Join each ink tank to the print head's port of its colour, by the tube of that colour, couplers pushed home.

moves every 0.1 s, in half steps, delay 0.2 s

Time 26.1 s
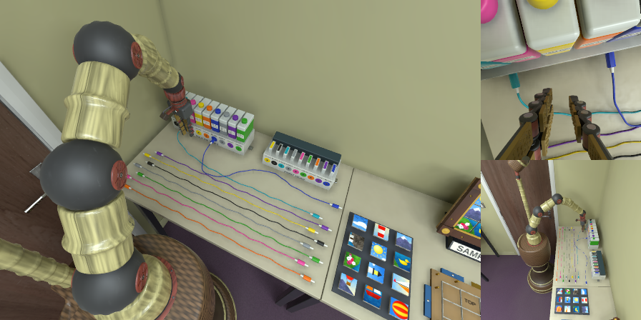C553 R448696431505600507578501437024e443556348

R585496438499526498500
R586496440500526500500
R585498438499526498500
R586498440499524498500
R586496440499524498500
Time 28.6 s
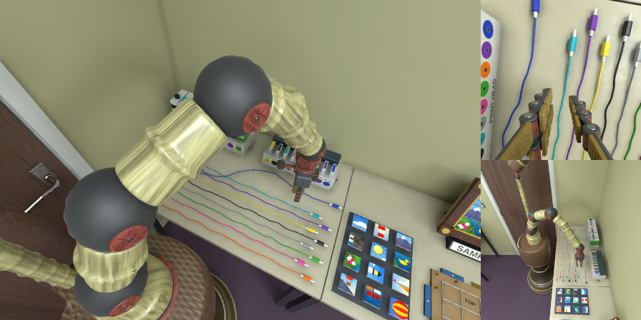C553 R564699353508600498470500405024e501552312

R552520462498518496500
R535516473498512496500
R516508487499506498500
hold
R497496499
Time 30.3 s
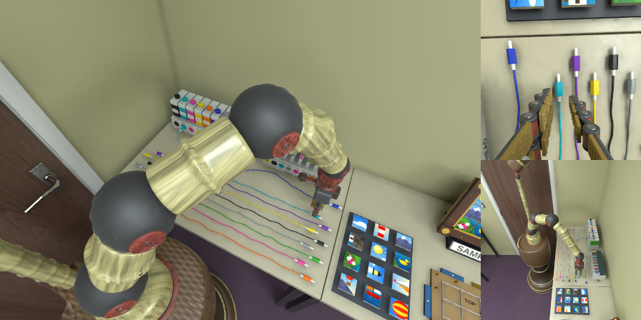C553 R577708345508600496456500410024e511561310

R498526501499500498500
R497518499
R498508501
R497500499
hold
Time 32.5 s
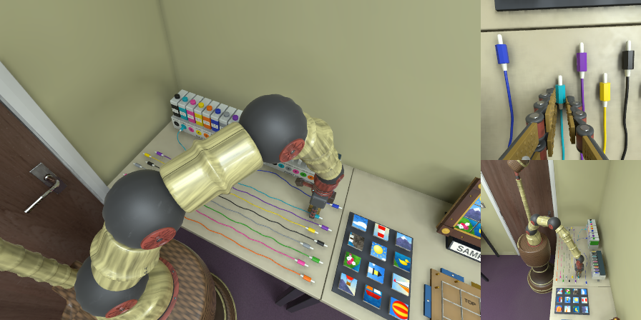C553 R577715345509600496457500410013e512565312

R479456516500468500500
R479460520500464500500
R476468524500462500500
R472474528501462502500
R469480532501464502500
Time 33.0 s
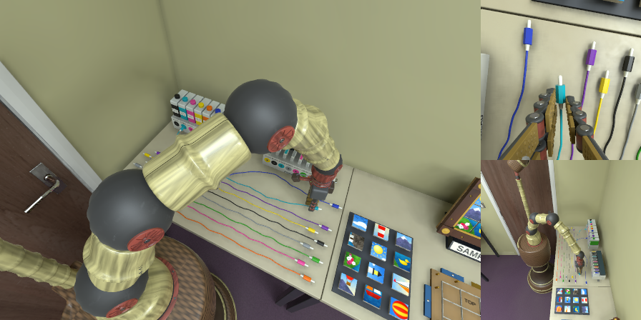C553 R573704350510599498483500401013e506557312

R467486533500464500500
R465492532500464500500
R465494532500464500500
R466494531501464502500
R465494532501464502500
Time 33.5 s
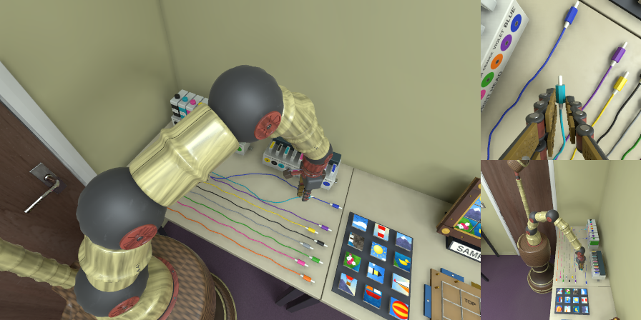C553 R564701360510599502521500402013e501554314

R467496533500464500500
R466496534500462500500
R466496534500462500500
R466494534503464501500
R466496531503464501500
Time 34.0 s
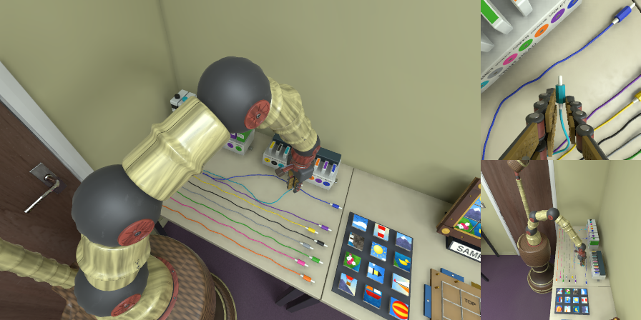C553 R556701368508600504550500413013e497554318

R467496533500464500500
R466498534500464500500
R468500534501464502500
R471506535501464502500
R480514535500464500500
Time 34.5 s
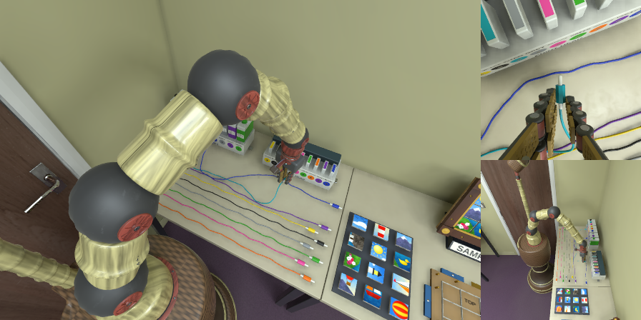C553 R547701378506600507578500437013e493554322

R484520533500468500500
R491522525502480499500
R498520517
R499510507
hold
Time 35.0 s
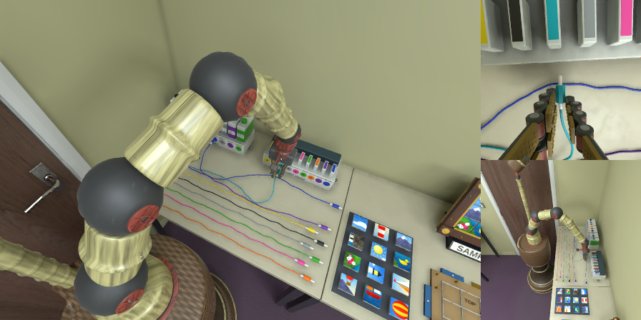C553 R543706385504600508590500456013e494559327

hold
Re512502514
hold
hold
R503498505498498501500
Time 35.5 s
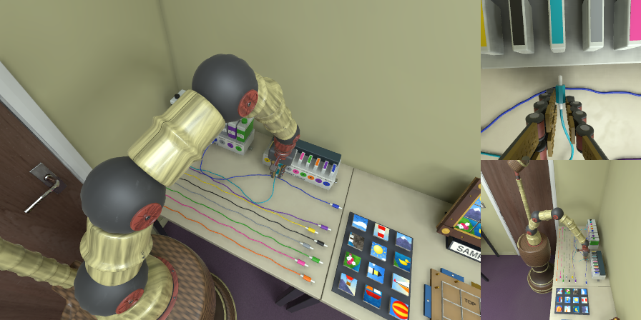C553 R544707386504600509590500456013e495559328

R506498511498496501500
R507498514
R506496515
R505496513
R505496513502500499500
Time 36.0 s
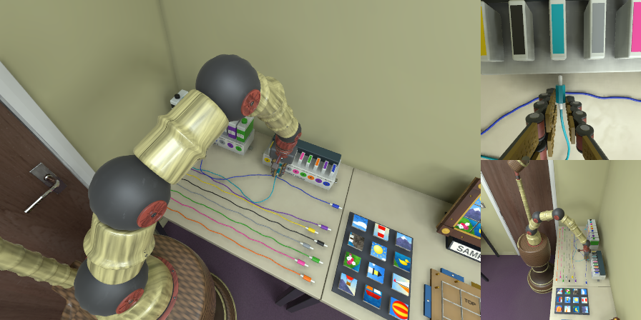C553 R545707389504600508591500458013e496561330

R511494521505500497500
R516492530507500496500
R518490538509500495500
R519486542511500494500
R523486544
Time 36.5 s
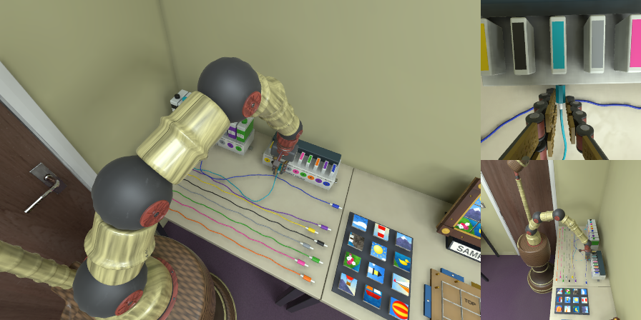C553 R546707391503600508591500458013e497563332

hold
R513488525508500494500
R506492511506500495500
R501494502504500498500
R497496495
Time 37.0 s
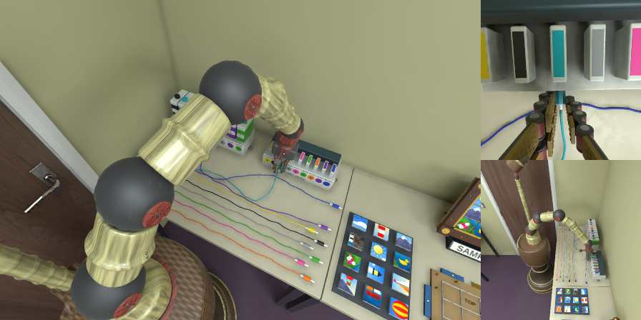C553 R547707393503600507591500458013e497563332

R497496495502500499500
hold
hold
hold
hold
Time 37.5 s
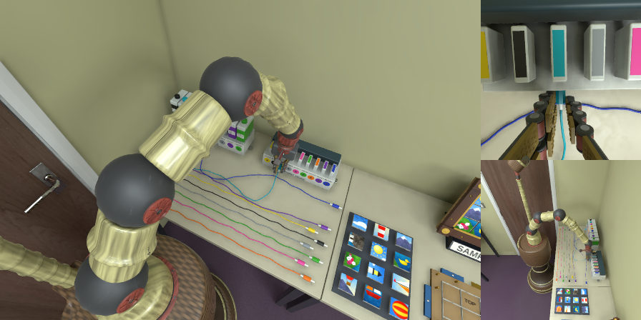C553 R547708392503600508591500458013e496562331

R497496495502500499511
hold
hold
hold
hold
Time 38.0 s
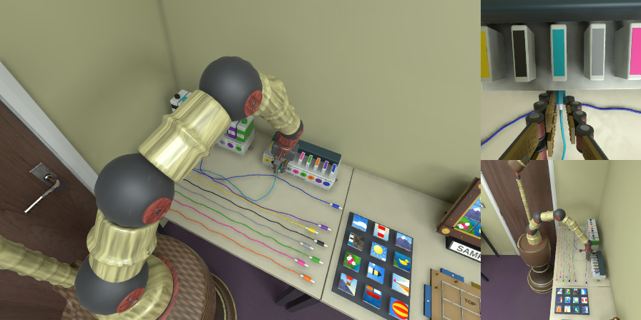C553 R547708392503600509591500458016e496562331

hold
R499486494500502500500
R500464482500504500500
R506452472500512500500
R516456469500526500500
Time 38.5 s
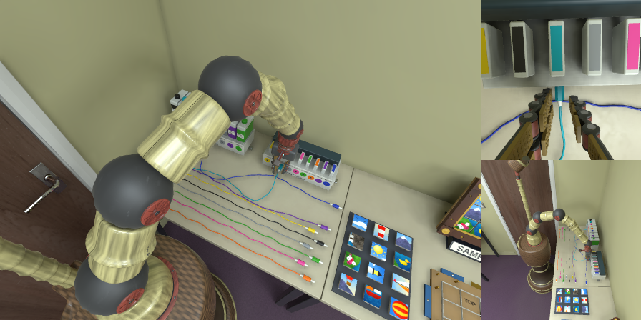C553 R547705390504600509590500457024e495559329

R526470468498536501500
R534480469497538499500
R539486471499538498500
R541490470500538500500
R541492470500538500500
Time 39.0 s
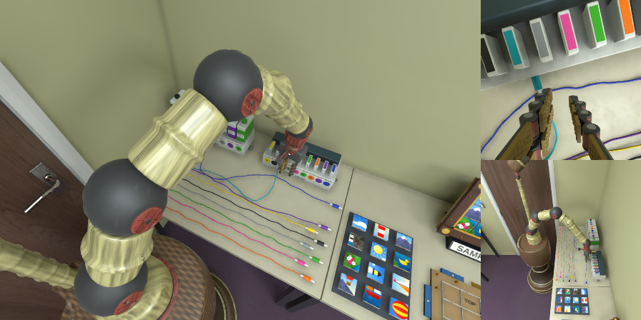C553 R554698383506600507573500432024e496555324

R539496471500538500500
R542496472499540498500
R543498473499538498500
R543498473499538498500
R540498473500538500500
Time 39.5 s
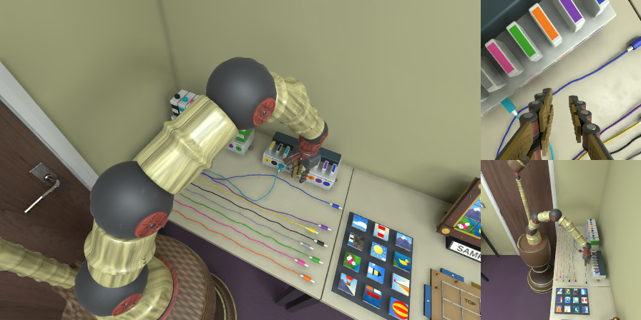C553 R567697374508600504541500409024e502557321

R541498474499538498500
R540500473499538498500
R541502474499538498500
R543502473500538500500
R541506474500538500500
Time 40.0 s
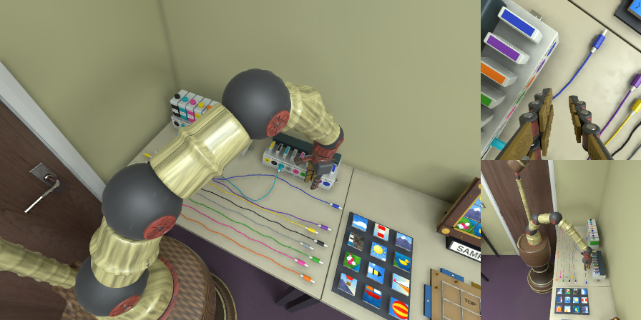C553 R578698368509600501510500401024e508561319

R541506474501538497500
R539510475499538498500
R540512477499538498500
R538516478499538498500
R535516480501534497500
